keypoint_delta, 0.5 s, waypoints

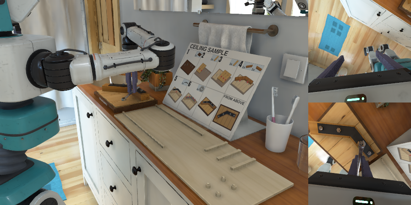R -102 366 1116, 0 100 0, 95 0 -32, 13. L -649 216 1182, 1 100 0, 90 -1 -43, 128. Base. Camera 439, 0 36 93, 100 1 0

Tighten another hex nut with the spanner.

R482500509515500502483500498 L500500500 B500500500
